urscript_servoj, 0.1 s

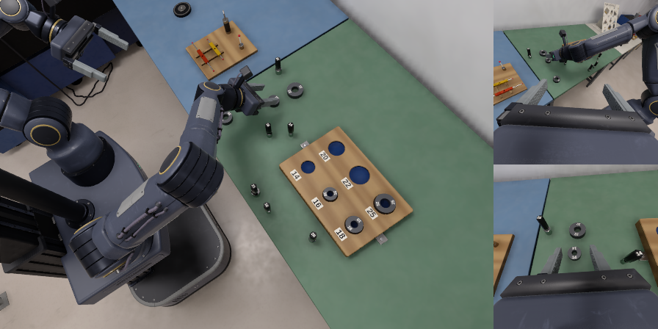R joints -2 52 31 98 65 -47 100, 623 -22 81, 76 4 -65, 5 -100 0, 54. L joints -12 -33 -12 129 30 51 123, 308 154 310, 53 -69 -49, -69 -68 22, 110. Torso joints 495. Base. Camera 364 -525 925, 10 38 -92, 83 -53 -13
servoj([-0.0285, 0.9145, 0.5376, 1.7068, 1.1294, -0.8265, 1.7381]) # right
rq_move(131) # right
servoj([-0.2034, -0.5795, -0.2027, 2.2555, 0.5149, 0.8950, 2.1478]) # left
rq_move(0) # left
set_torso([0.495])
set_base([0.000, 0.000, 0.0000])

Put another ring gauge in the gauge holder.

servoj([-0.0375, 0.9545, 0.5279, 1.6857, 1.0874, -0.8267, 1.7657]) # right
servoj([-0.2035, -0.5807, -0.2031, 2.2559, 0.5151, 0.8957, 2.1473]) # left
